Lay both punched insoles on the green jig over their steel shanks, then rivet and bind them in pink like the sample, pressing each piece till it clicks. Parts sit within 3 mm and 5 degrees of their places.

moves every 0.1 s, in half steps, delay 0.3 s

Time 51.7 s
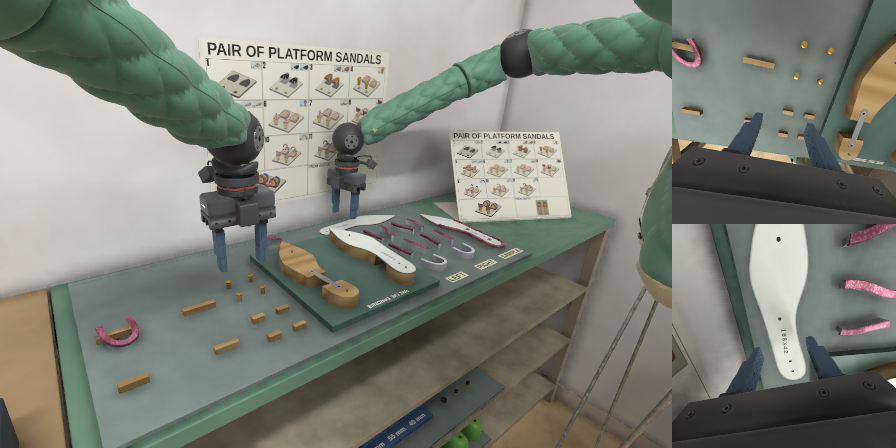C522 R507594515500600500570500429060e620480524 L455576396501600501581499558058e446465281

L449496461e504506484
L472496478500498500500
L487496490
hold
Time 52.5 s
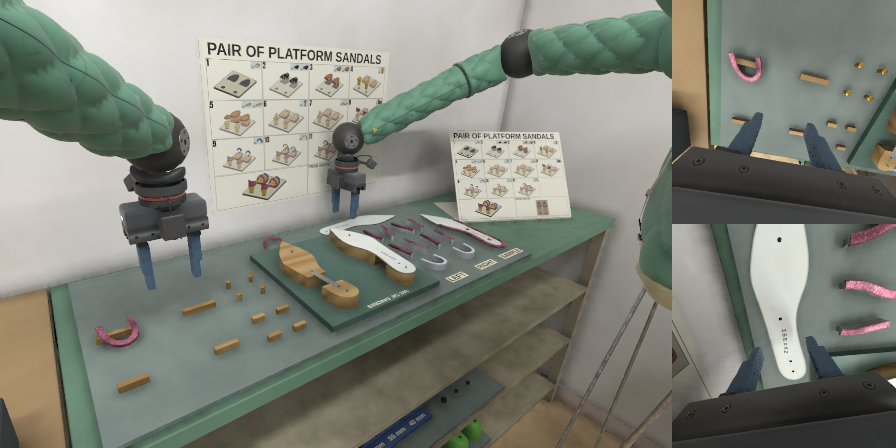C522 R507595515500600500570500429060e621481524 L437576384500600500580499560058e449468268

R504498502 L506496502
R506498502
L506496502
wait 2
L503496499
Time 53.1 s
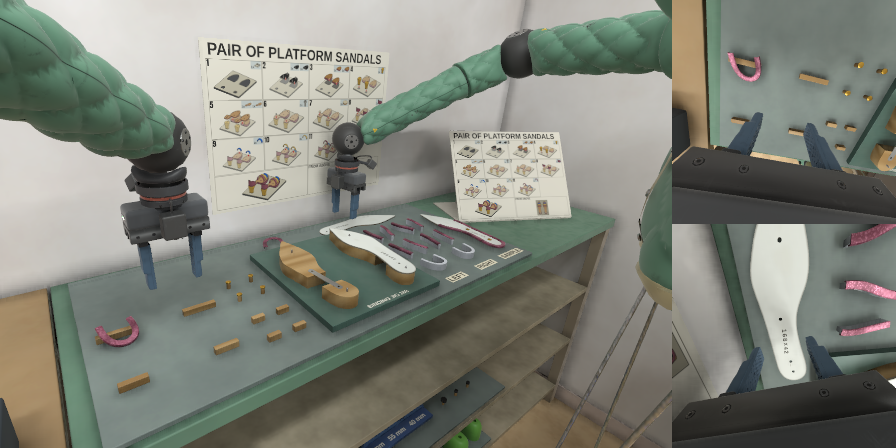C522 R507595515500600500570500429060e621481524 L437576385500600500580499560058e449468269

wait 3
R503500499
R501506498
R503514499
R503522499
R503528499
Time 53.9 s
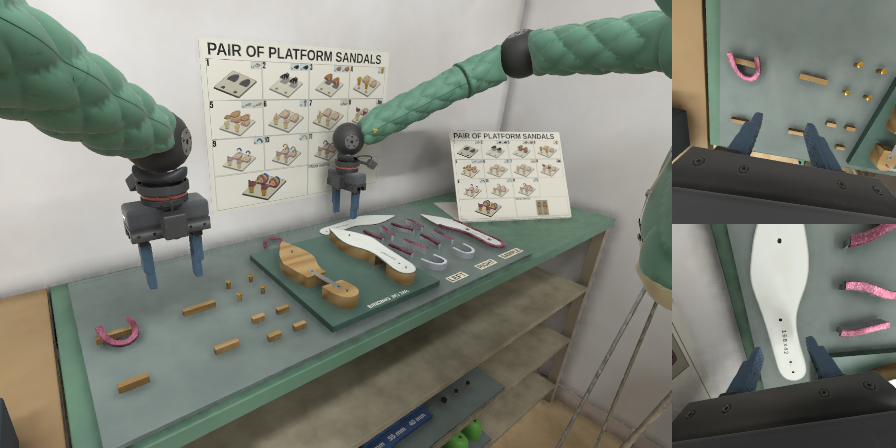C522 R507595515500600500570500429060e621481524 L437576385500600500580499560058e449468269

R502528501e476522490
R502524501
R503516499
R503506499
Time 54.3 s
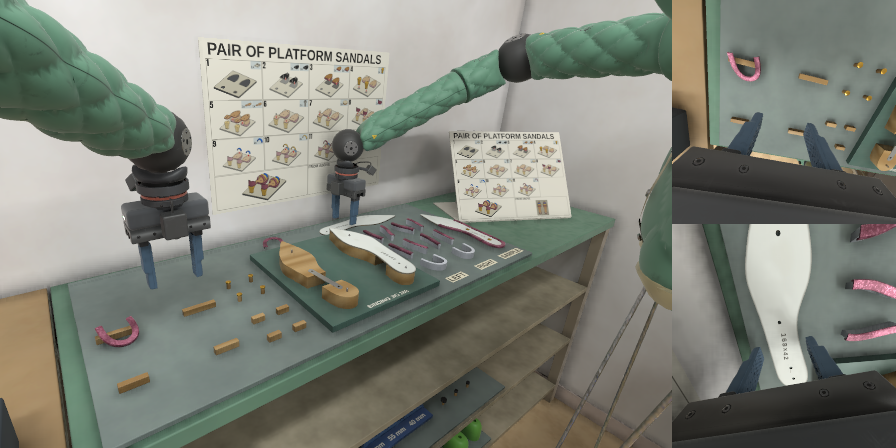C522 R507600515500600500570500429060e620484524 L437576385500600500580499560058e449468269

hold
R504502500500500500500
hold
hold
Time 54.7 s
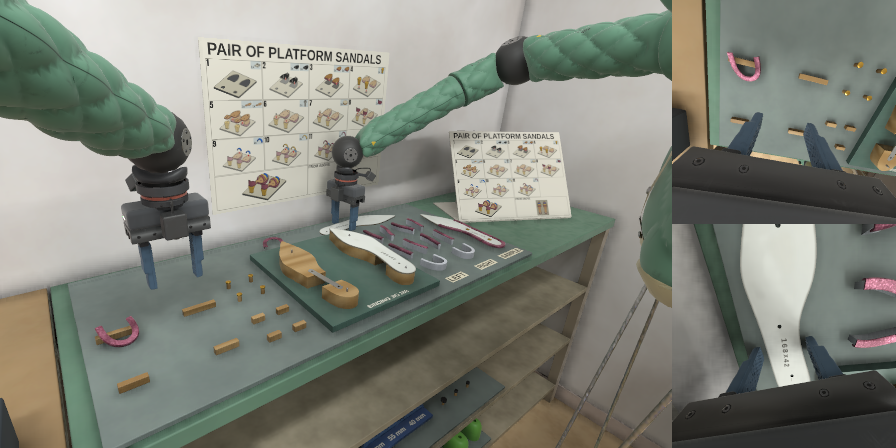C522 R507603515500600500570500429059e618485523 L437576385500600500580499560058e449468269

R503502499500500500481
hold
hold
hold
hold
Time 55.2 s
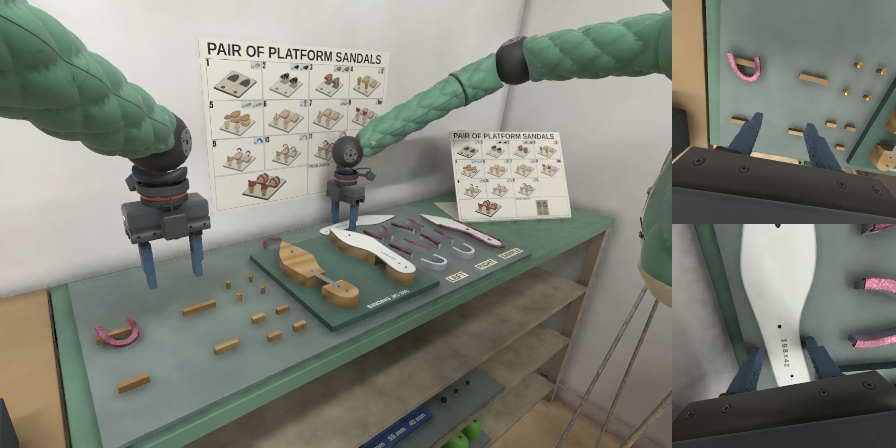C522 R507603515500600500570500429046e618485523 L437576385500600500580499560058e449468269

R504502500500500500492
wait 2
R503494499
R504482495500498500500
R502452484500492500500
R501426466500482500500
R501422440500470500500
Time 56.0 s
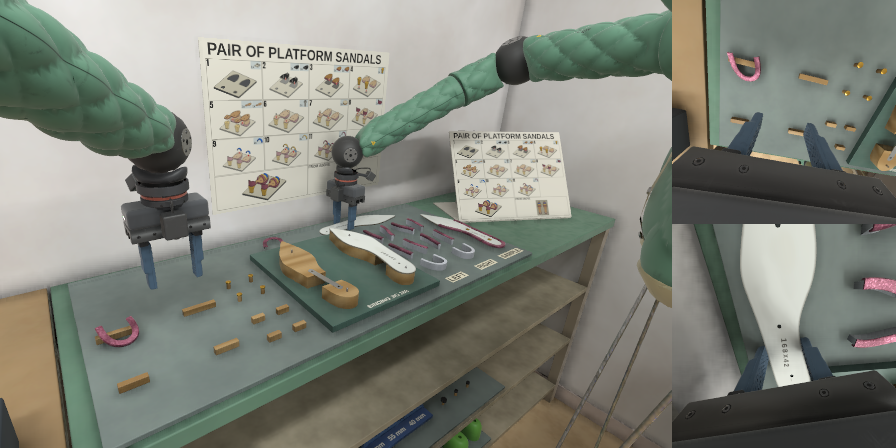C522 R507602515500600500571500429046e618484523 L437576385500600500580499560058e449468269

R500432418500458500500
R498458400500448500500e465482490
R498484391498442499500e454496485
R497496386498440499500e449502481
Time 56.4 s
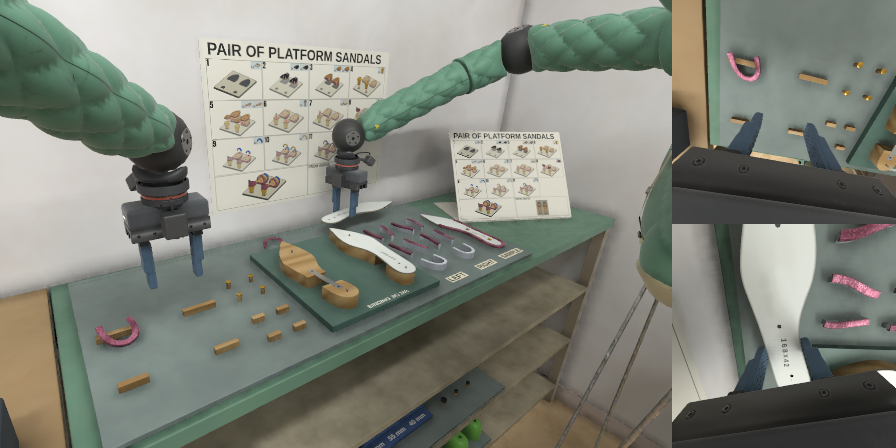C522 R507588503500600500584501446046e620476524 L437576384500600500580499560058e449468269

R500498385500440500500
R500496385500442500500
R499496383500440500500
R499498383500440500500
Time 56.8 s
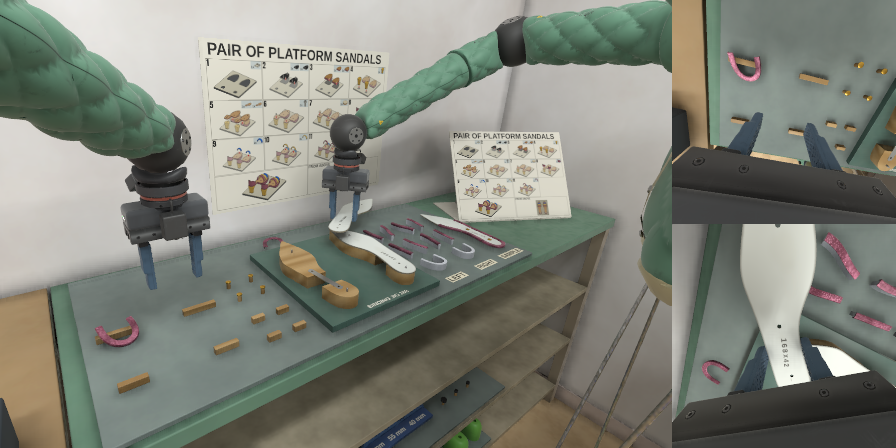C522 R506586479500600500599500487046e611474521 L437576385501600500580499560058e449468269

R499498383500440500500e433508468
R499498387498442499500e432502465
R500498392498442499500
R500498400500448500500
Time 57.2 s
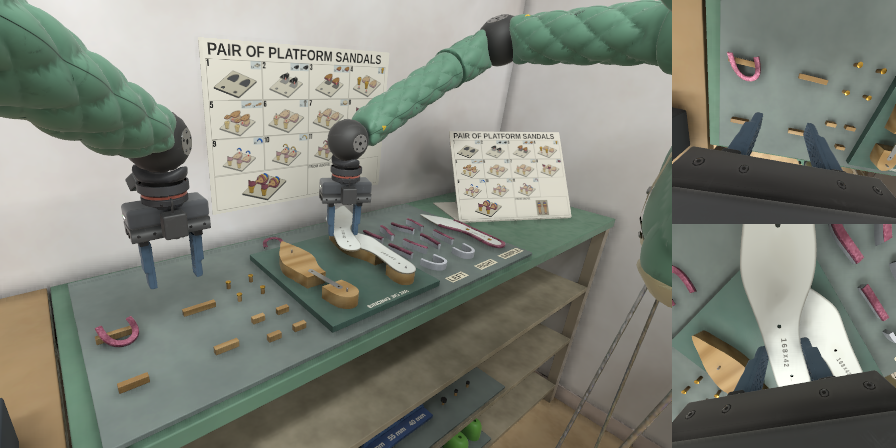C522 R505586453500600501595500532046e599474516 L437576385500600500580499560058e449468269

R501502420500460500500
R501502446500472500500
R502504468499484502500
R503504488499494502500
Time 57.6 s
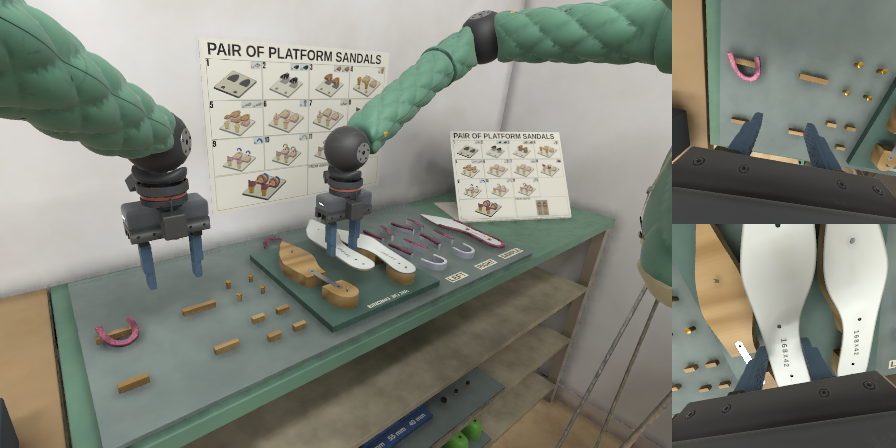C522 R504586432500600500576500564046e587474509 L437576385500600500580499560058e449468269

R503504497
hold
R502498501500500500500
hold
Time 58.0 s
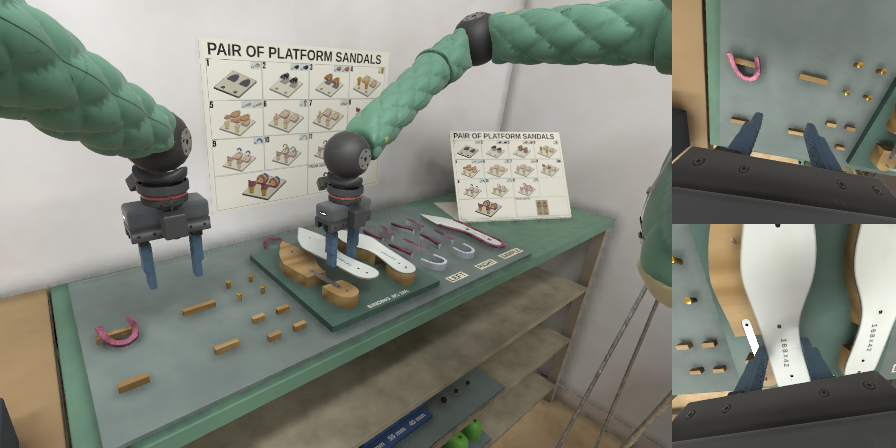C522 R504588428500600500571500570046e584475507 L437576385500600500580499560058e449468269

hold
hold
hold
hold
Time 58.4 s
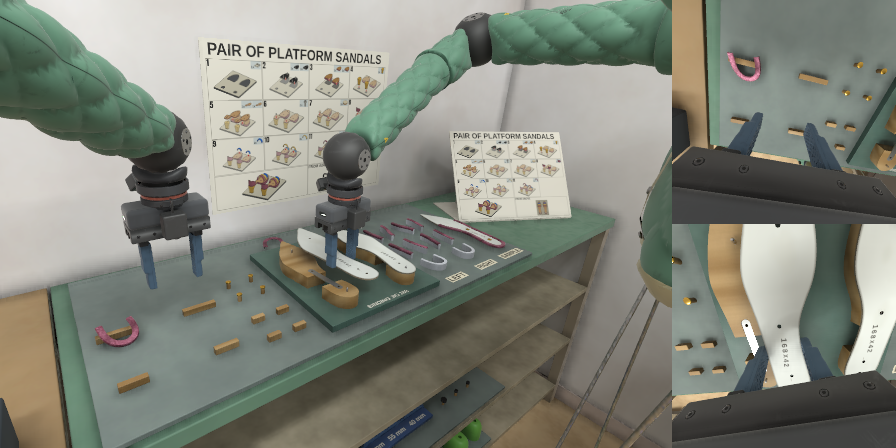C522 R504588428500600500571500570046e584475507 L437576385500600500580499560058e449468269

hold
R502498496
R494498493
R483498484
R473498476
R468502472
R468506472
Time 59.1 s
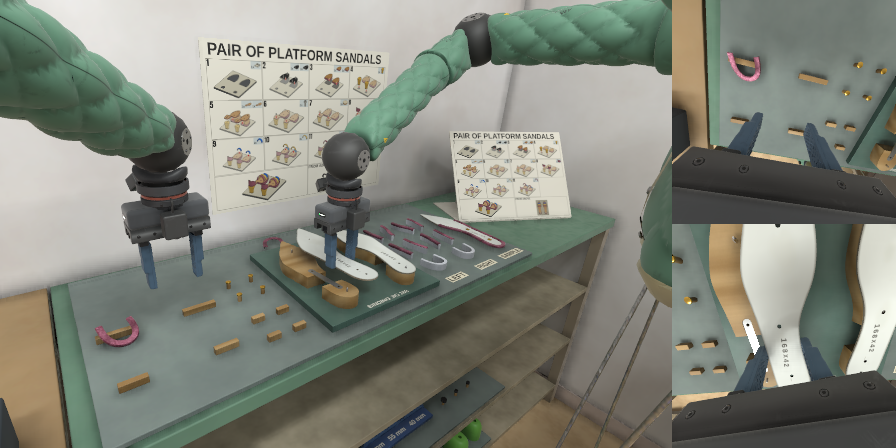C522 R502588427500600500571500570046e582476506 L437576385500600500580499560058e449468269

R480506481
R491504490e479512483
R499500497e489504491
Re490510492
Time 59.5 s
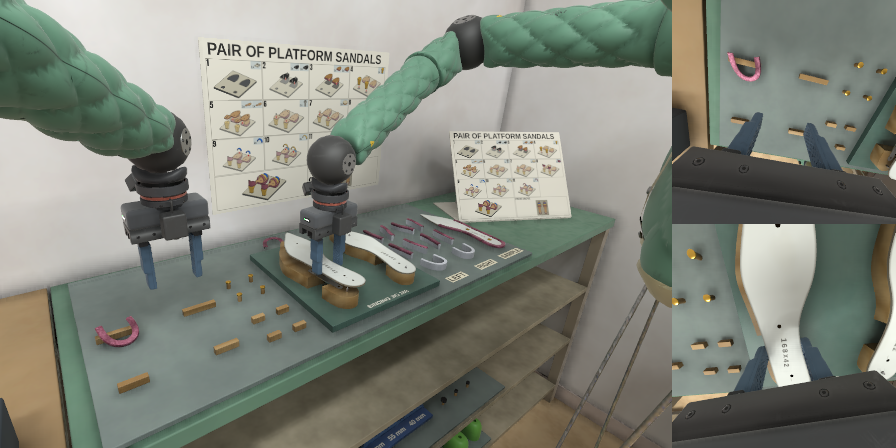C522 R495589421500600500571500570046e576478501 L437576385500600500580499560058e449468269

hold
hold
hold
hold
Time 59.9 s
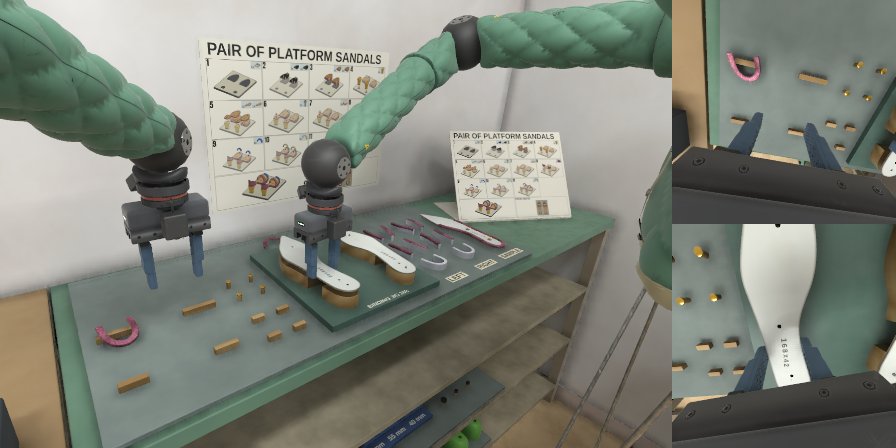C522 R494590421500600500571500570046e575478500 L437576385500600500580499560058e449468269

R502498501
R502500501
R502502501500498500500
R502502501
hold
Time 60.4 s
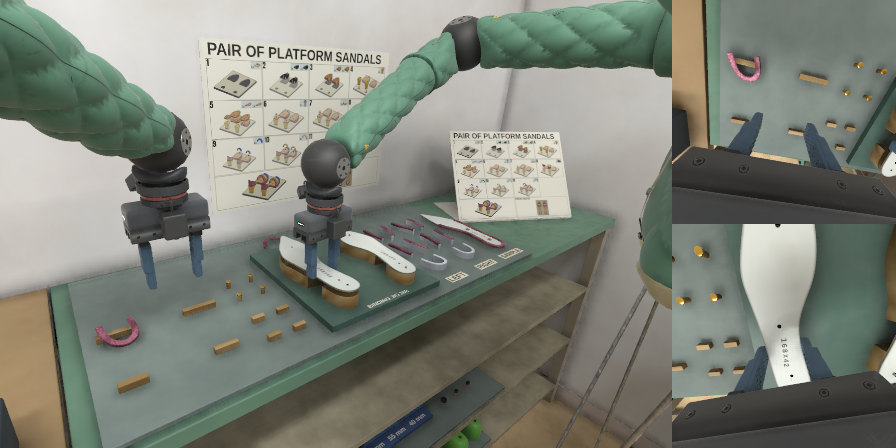C522 R494590421500600500571500570046e575478500 L437576385500600500580499560058e449468269

R502500501
hold
R503498499
hold
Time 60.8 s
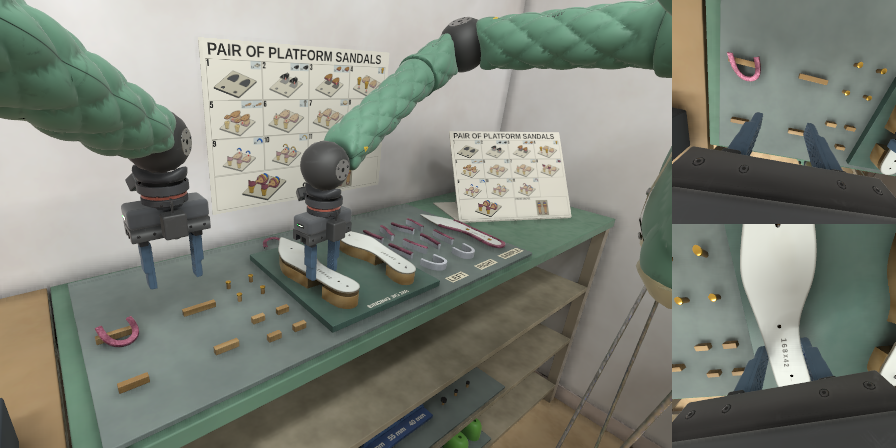C522 R494591421500600500571500571046e575478500 L437576385500600500580499560058e449468269

R505498498
R504498500
R504498502
R503498503
R502500501
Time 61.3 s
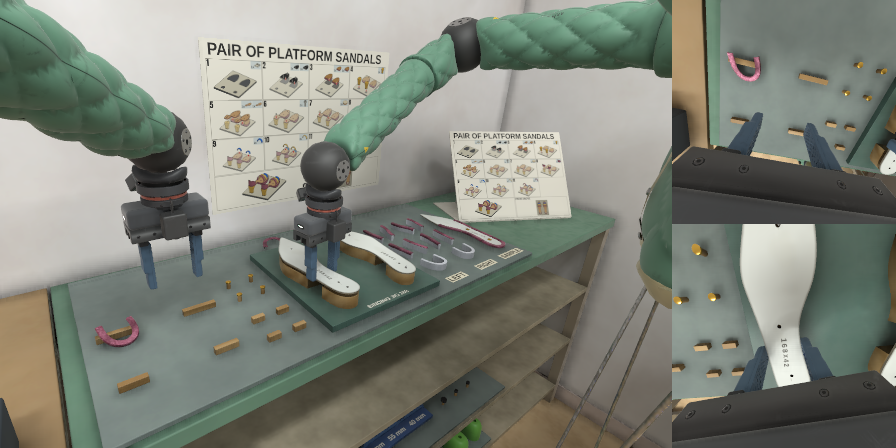C522 R494591420500600500571500571046e575479500 L437576385500600500580499560058e449468269

hold
R503502499
R502504501
R502504501
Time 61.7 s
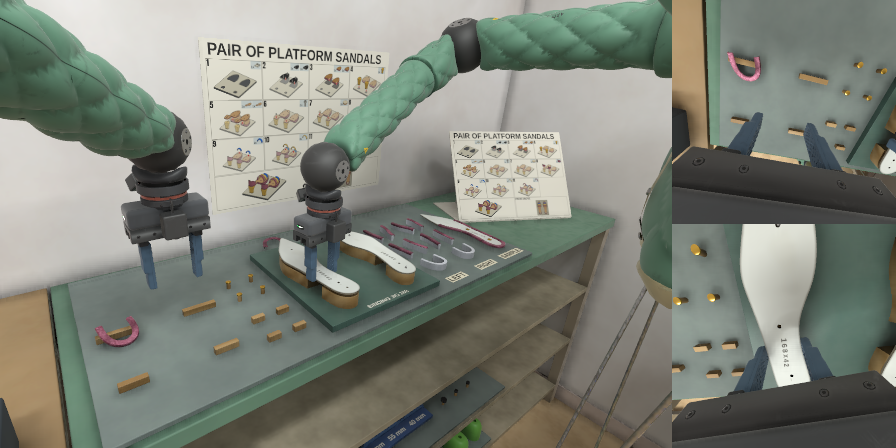C522 R494592421500600500571500571046e575479500 L437576385500600500580499560058e449468269

hold
hold
hold
R504498500500500500512
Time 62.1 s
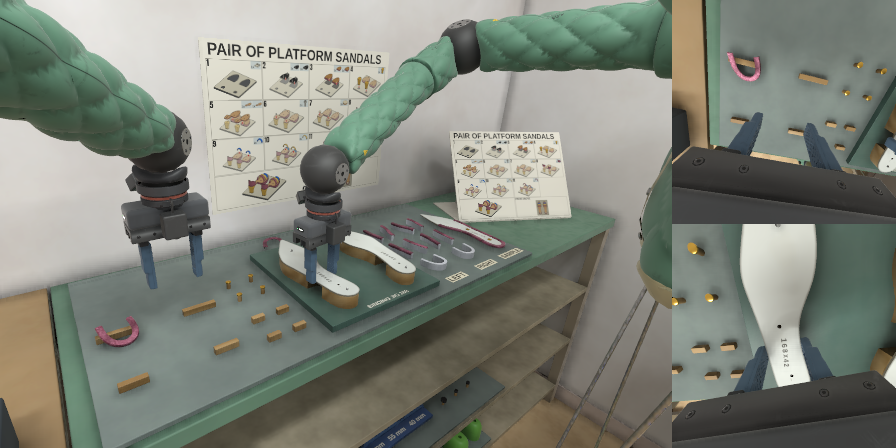C522 R494593421500600500571500571046e575480500 L437576385500600500580499560058e449468269

hold
hold
hold
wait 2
R502488501 L505496504499500502465
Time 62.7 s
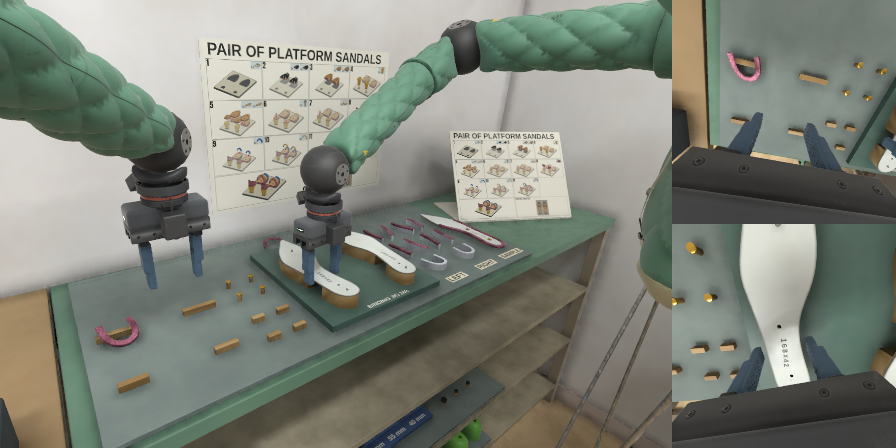C522 R494593421500600500571500571058e575480500 L437576385500600500580499560058e449468269

R502476501 L509496510
R506452502 L519496527
R510430506 L531498545
R524428521e525456519 L544498566
R542442535500502500500e537464526 L551502580
R562464549500504500500e556478538 L553518585
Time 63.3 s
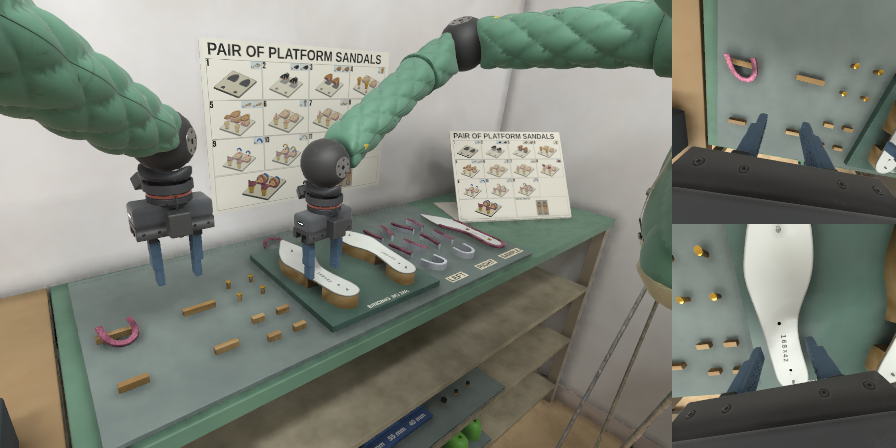C522 R495586421500600500571500571058e577474502 L440576389500600500580500560025e447468275

R576486562500504500500 L549538579
R586496570500504500500 L539556562e491536589
R587498571500504500500 L527566539e495540574
R591496573500504500500 L516560520e497540553
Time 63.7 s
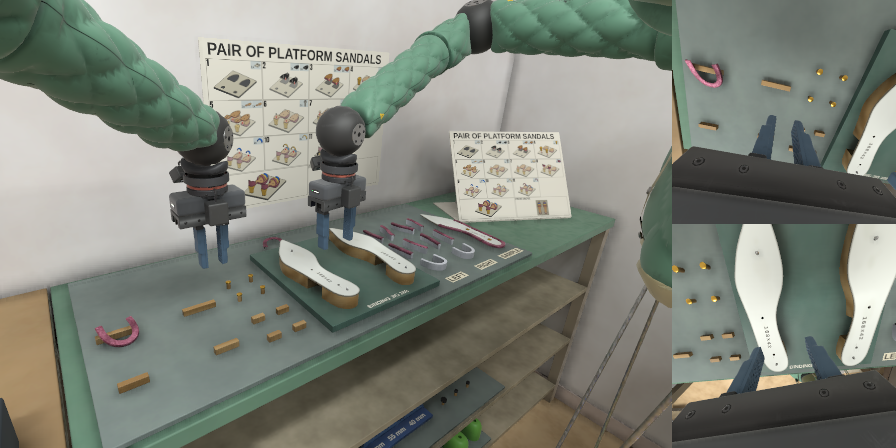C522 R505576429500600500572500569058e590467510 L450579405500600500580500560023e444470294

R593496573 L508546508e499530534
R590496574501504498500 L504524500
R590500574501506498500 L504506500
R591498577e611498531 L502500501
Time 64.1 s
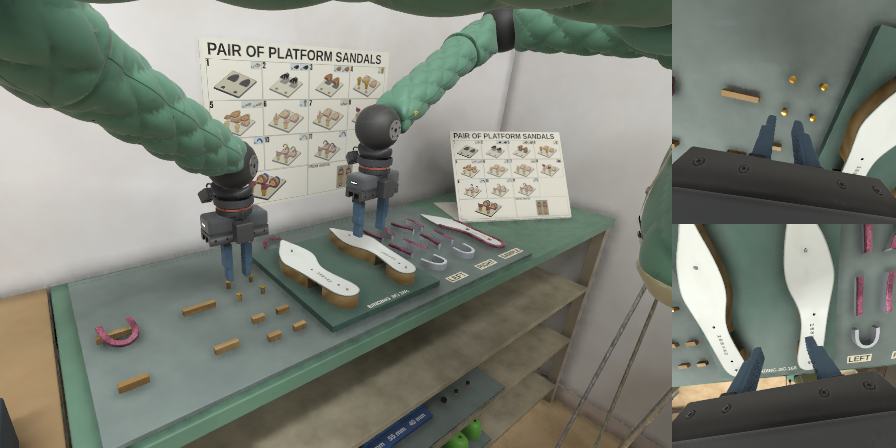C522 R521576443500600500574501568058e606465519 L455591413500600500580500560023e444475302

R590498576500504500500e609496524
R589498574500504500500e610502517
R592500575500504500500e616502513
R589498574500504500500
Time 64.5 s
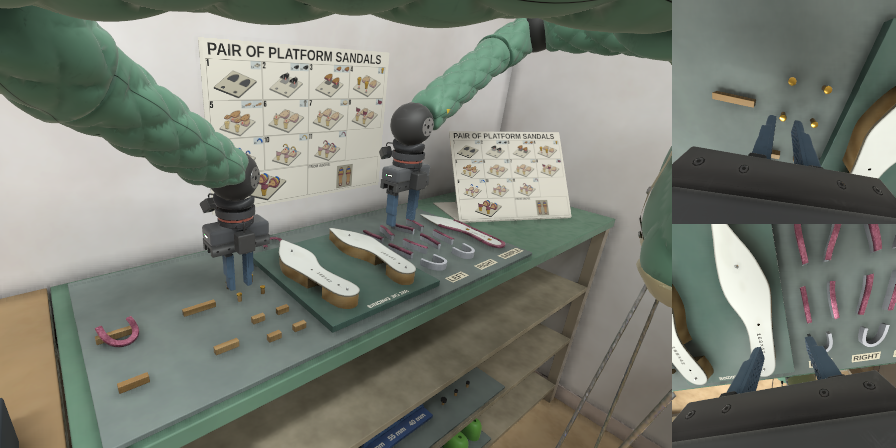C522 R543576461500600500576500565058e638463528 L455595414500600500580500560023e444476304

R589498574501504498500
R586498570501504498500e624538498
R582496569
R570498555500504500500
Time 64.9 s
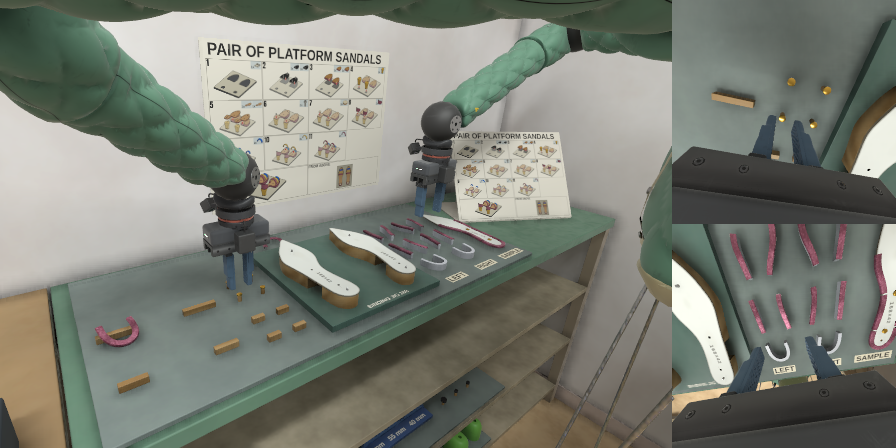C522 R562576477499600499578501563058e666464530 L455595414500600500580500560023e444476304

R550498540e565518490
R529498523e531524493
R513498510e512520498
Re493510501
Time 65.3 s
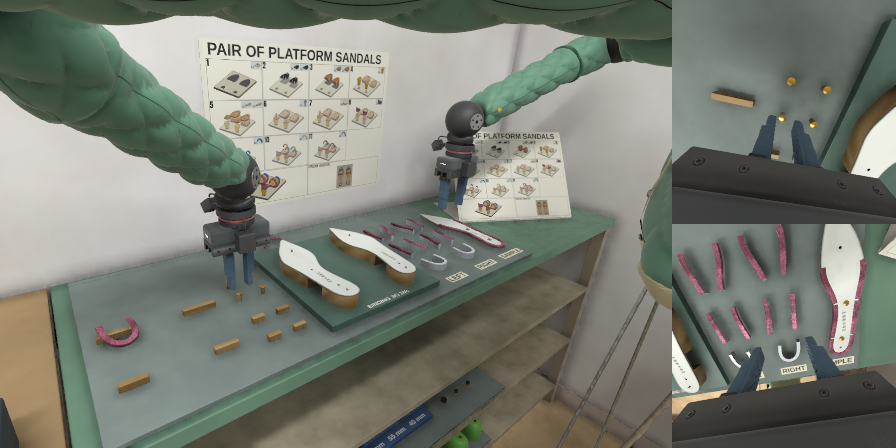C522 R578576491499600499579501561058e690470527 L455595414500600500580500560023e444477304

hold
R501496498
hold
hold
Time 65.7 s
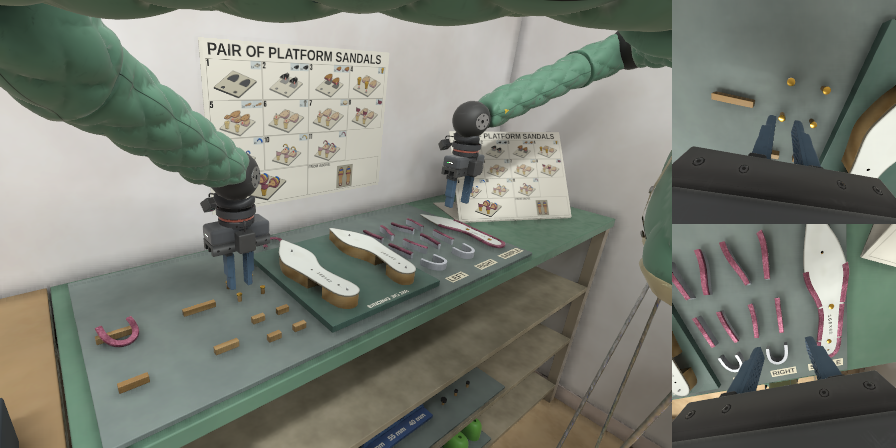C522 R581576494500600499579501561058e693473526 L455595414500600500580500560023e444477304

hold
R500496496 L500498496
R498496495 L496498494
hold
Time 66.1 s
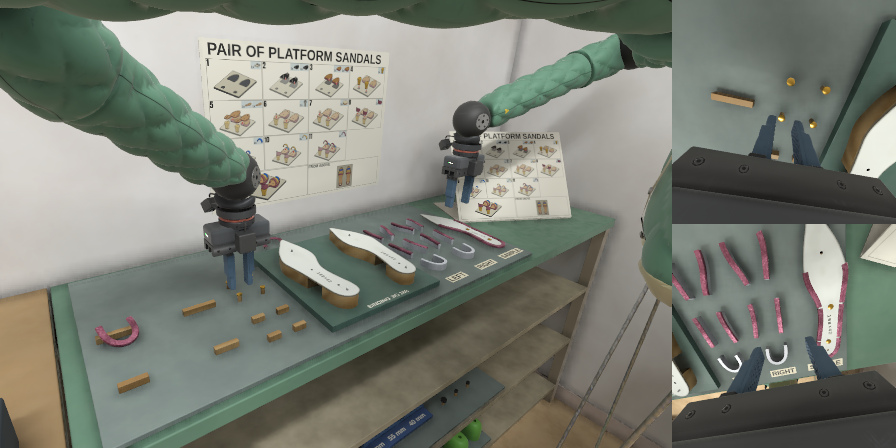C522 R581576494500600499579501561058e694472526 L455595414500600500580500560023e444477304

hold
hold
hold
hold
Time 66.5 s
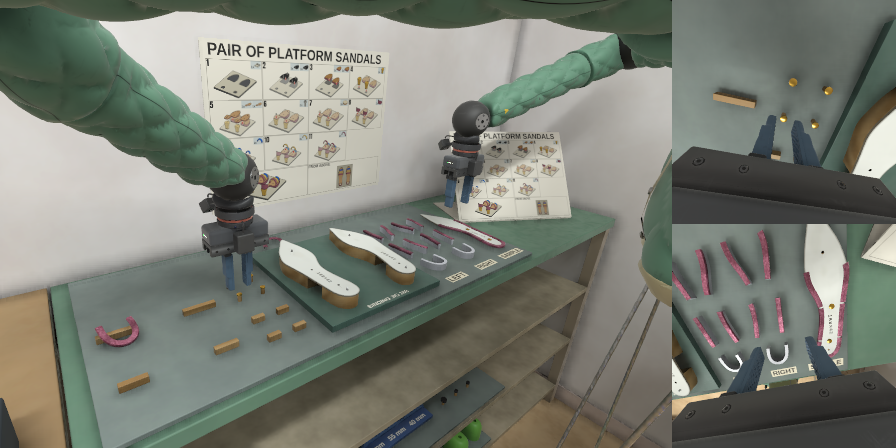C522 R580576493500600499579501561058e693472526 L454595413500600500580500560023e444477303

hold
R499498497 L502498496
L502500496
L502508496
L502514496
L502518496
L501518498
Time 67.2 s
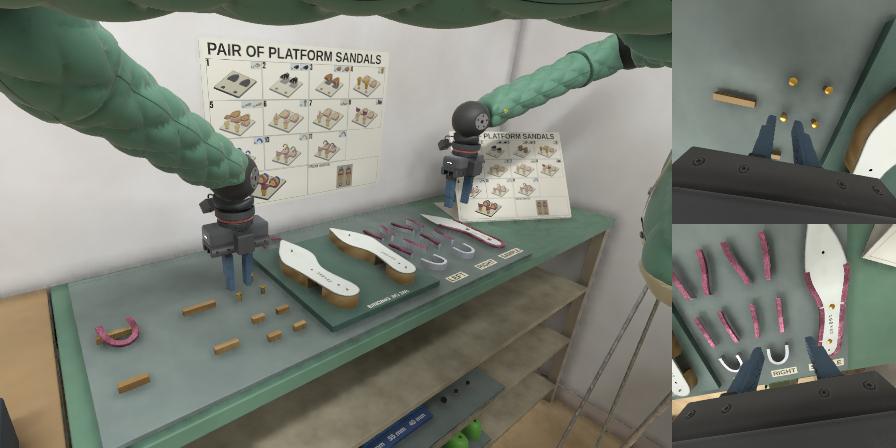C522 R580576493500600499579501561058e693472526 L455596413500600500580500560023e444477303

L501512498
hold
R502496496
L501496498500500500477
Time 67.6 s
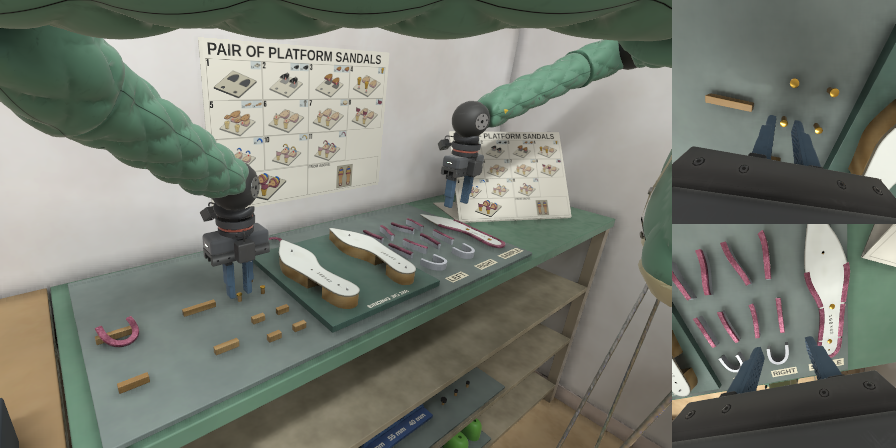C522 R580576493500600499579501561058e693472526 L455600413500600500580500560023e444479304

hold
hold
hold
hold
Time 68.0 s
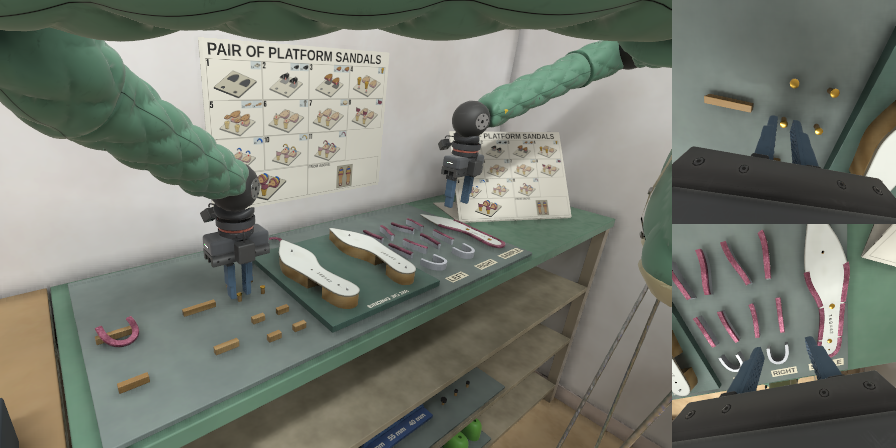C522 R580576493500600499579501561058e693472526 L455600413500600500580500560010e444479304

hold
L501490498
L503476499
L509452499e500480506
L520436504e500474504
L542442513e500480520
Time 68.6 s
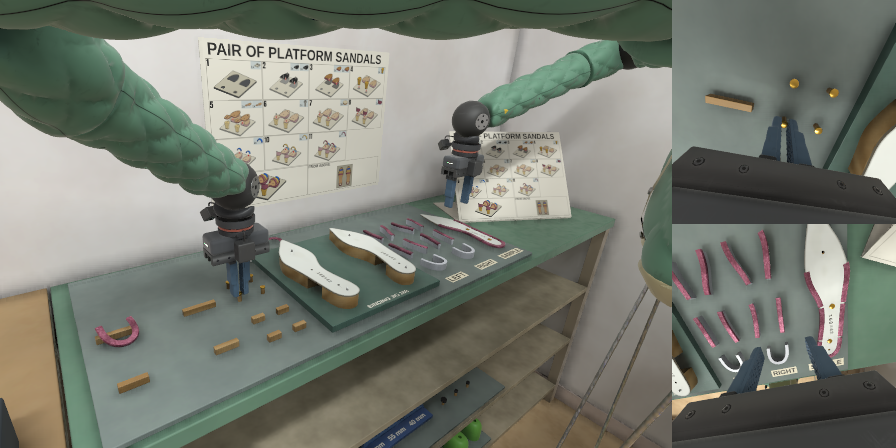C522 R580576493500600499579501561058e693472526 L455598413500600500580500560009e444479304

L564460522e500488532
L583478530e501500555
L595492537e501504565
L598500536e503510571
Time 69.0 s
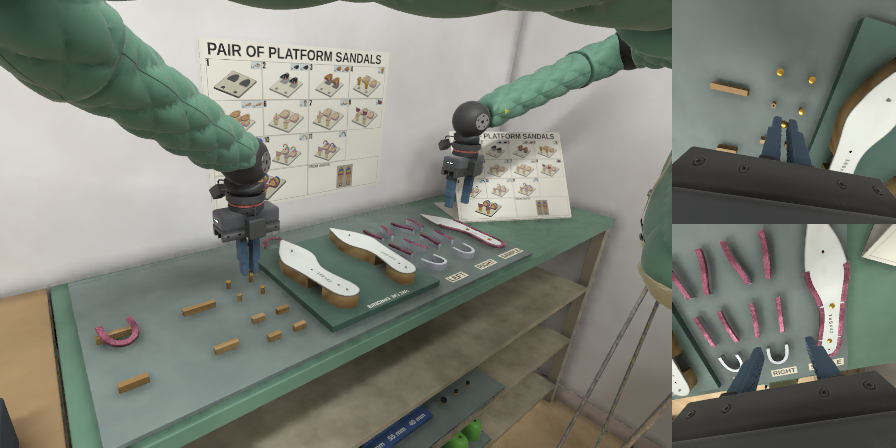C522 R580576493500600500579501561058e693473526 L463587416500600500580500560009e444473305

L588498532e505508567
L567506521501500498500e505516552
L546502515e505514541
L522506505e503512525
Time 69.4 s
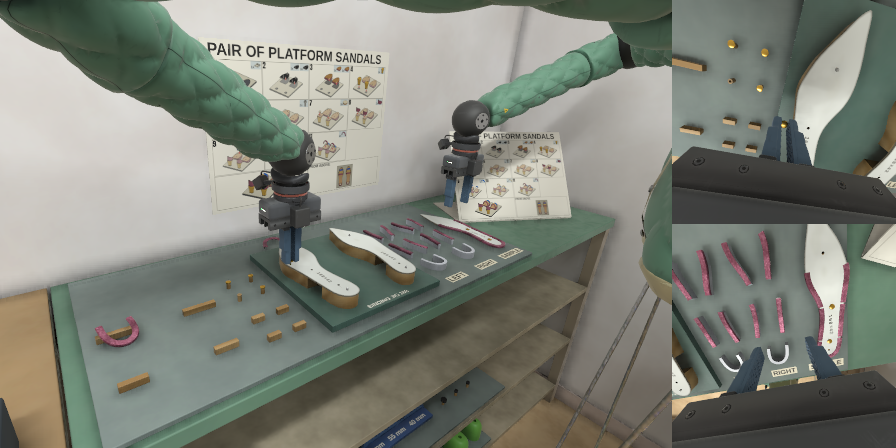C522 R580576493500600499579501561058e693473526 L483586424499600500580501560009e445473318

L511508500
hold
hold
L499498497
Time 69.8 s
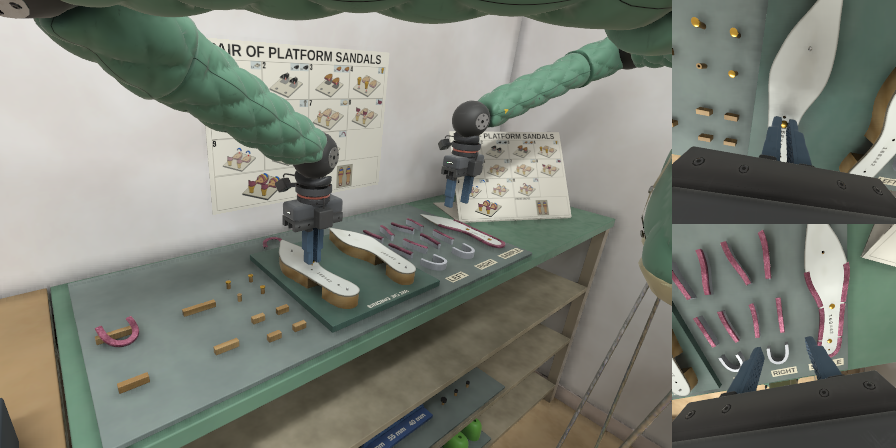C522 R580576493500600499579501561058e693472526 L489588426500600500580500560009e445474323

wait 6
L499500497
L498502499
L498508499500498500500
L501512498
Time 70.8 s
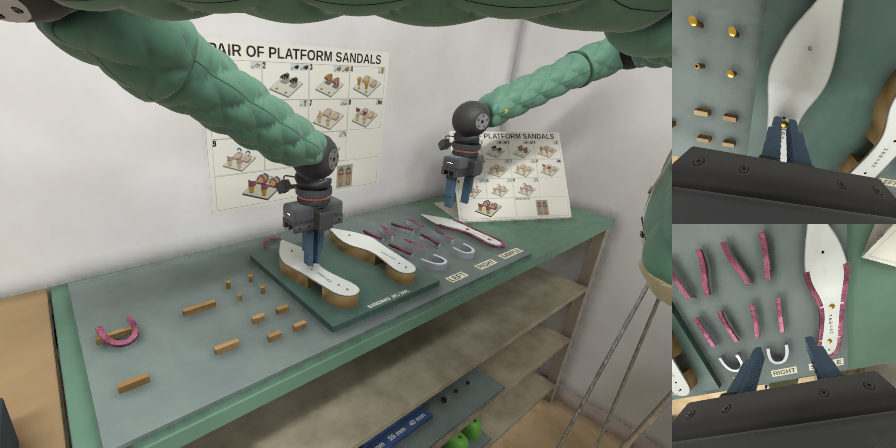C522 R580576493500600499579501561058e693472526 L489588426500600500580500560009e445475323

L502512496
L502508496
hold
hold
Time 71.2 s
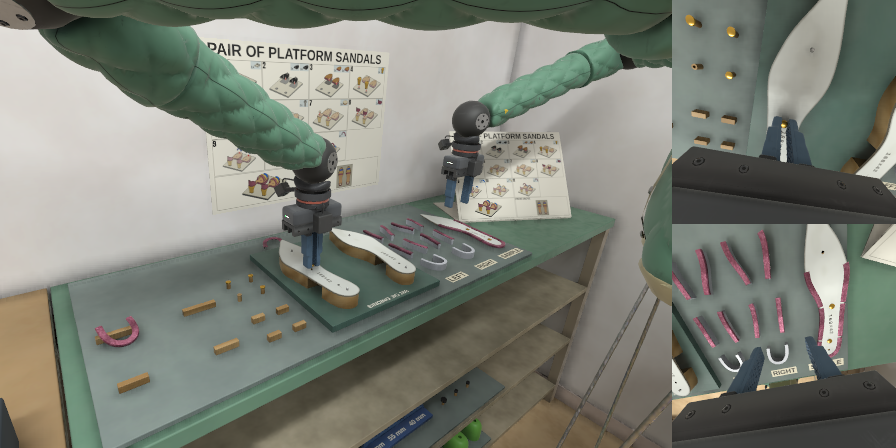C522 R580576493500600499579501561058e693472526 L489591427500600500579500561009e445476323

hold
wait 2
L499498497500500500510
L499498497500500500508
hold
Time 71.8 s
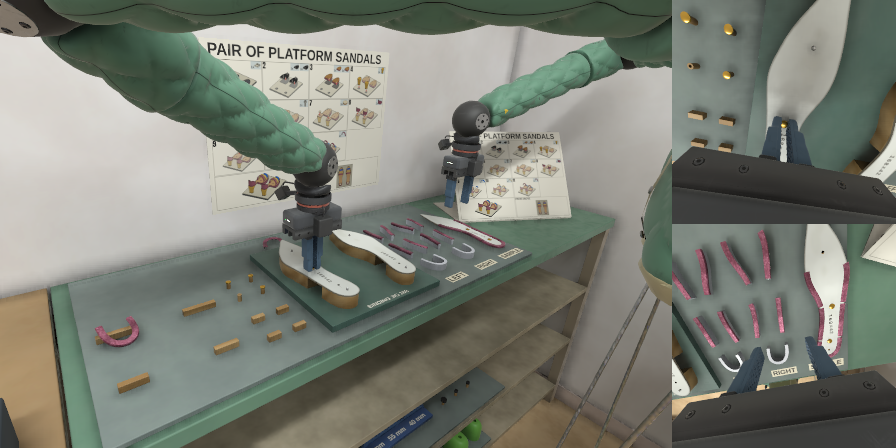C522 R580576493500600499579501561058e693472526 L489591427500600500579500561009e445477324

hold
L502494496
L502488496
L501488498502500501483
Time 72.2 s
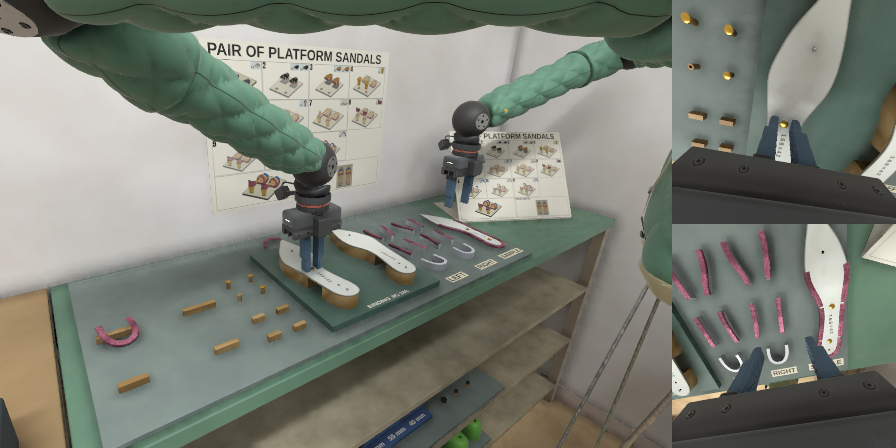C522 R580576493500600499579501561058e693472526 L489592427500600500579500561017e445477324

hold
hold
hold
hold
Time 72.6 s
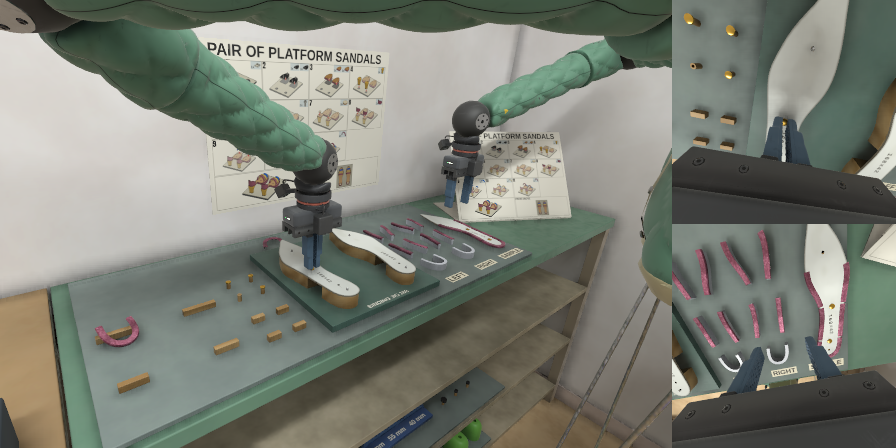C522 R580576493500600499579501561058e693472526 L489590427500600500579500561000e445476323

L502502496
L502510496
L499518497
L499520497
L499526497
L499528497e503516519
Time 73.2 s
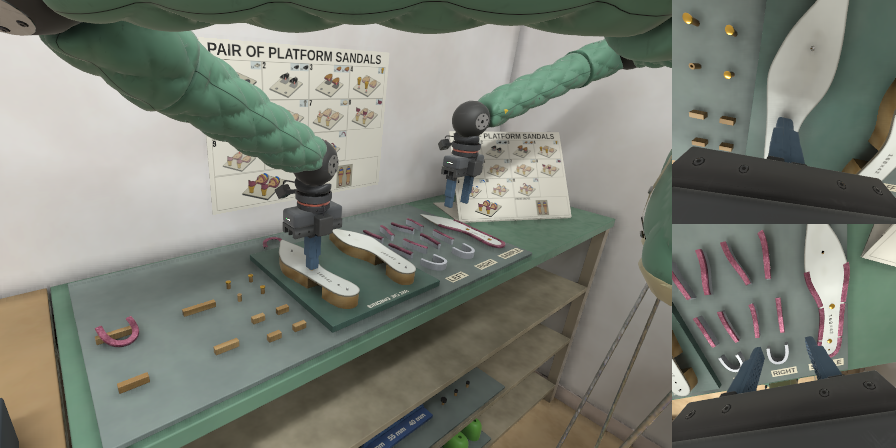C522 R580576493500600499579501561058e693472526 L489591427500600500579500561000e445477323

hold
hold
hold
hold
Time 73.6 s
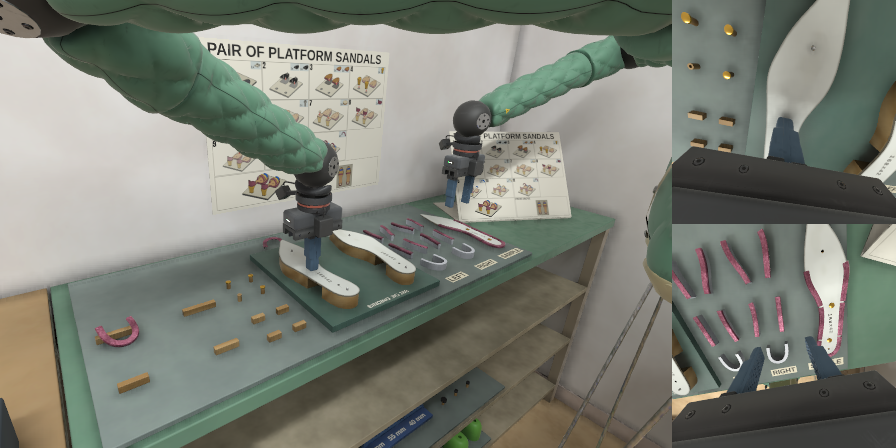C522 R581576493500600500579501561058e692472526 L489591427500600501579500561000e445477324

L499528497500500500500
hold
L499524497
L499514497
L497496497
L495472496
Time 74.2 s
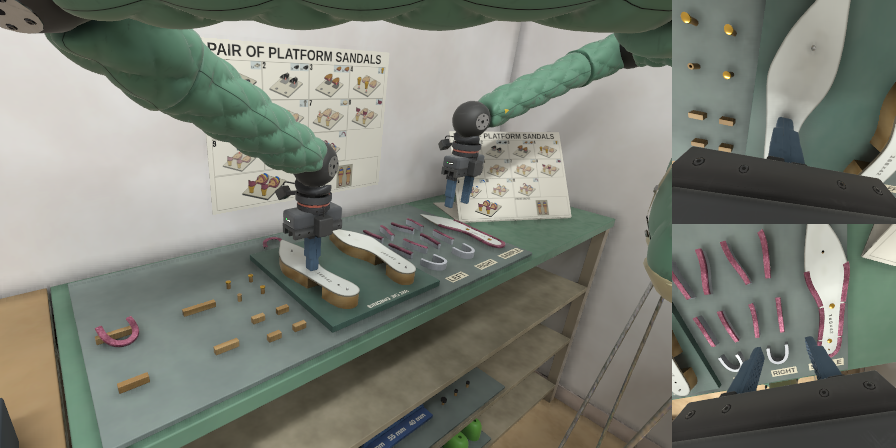C522 R580576493500600499579501561058e692472526 L489591427500600500579500561000e445477324

L483460493
L467468486
L446484480500500500523e497494475
L425494477500500500500e497496471
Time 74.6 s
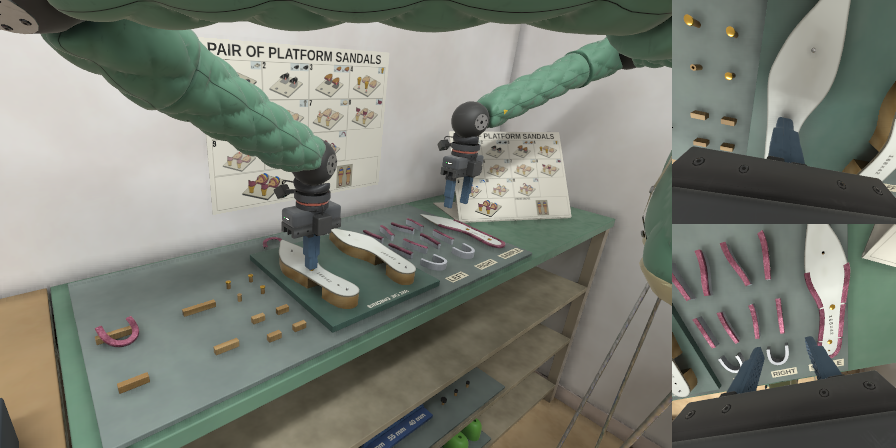C522 R580576494500600499579501561058e692472526 L488588427500600500579500561000e445474321

L420506478e497504471
L430518482e498514480
Re488508502 L447528487e497520497
L467536491e499522508
